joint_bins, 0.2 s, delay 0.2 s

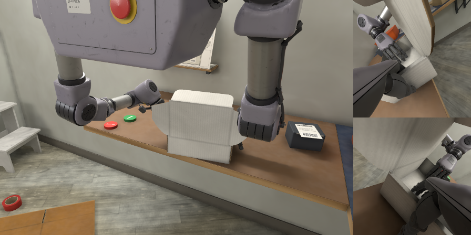R joints 20 1 58 -148 94 64, 440 -88 841, 2 -3 -100, -40 91 -3, 96, tips 15 -12 123, 26 106 124, 5 108 128, -16 106 122, -39 100 104. L joints 0 9 83 -134 77 95, 388 133 843, 0 0 -100, -22 98 0, 4, tips 14 -51 122, 22 -69 124, 5 -70 124, -13 -70 121, -33 -71 109. Torso joints 587. Base. Camera -383 -290 1350, 81 42 -42, 46 -89 2

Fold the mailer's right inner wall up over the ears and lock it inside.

130 124 125 125 121 138 254 128 128 128 128 128 128 128 123 128 128 128 128 128 128 128 144 132 108 133 138 109 0 128 128 128 128 128 128 128 128 128 128 128 128 128 128 128 128 128 128 128
